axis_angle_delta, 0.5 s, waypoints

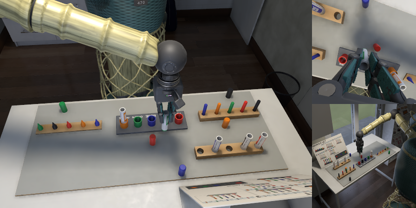R 709 -65 151, 0 1 -100, -20 -98 -1, 17. Camera 1170 -268 781, -61 22 -76, 32 95 2

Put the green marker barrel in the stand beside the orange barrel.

position: -7.4 -7.0 0.2; rotation: -0.65 0.63 -0.44 0.9; gripper: 1.0
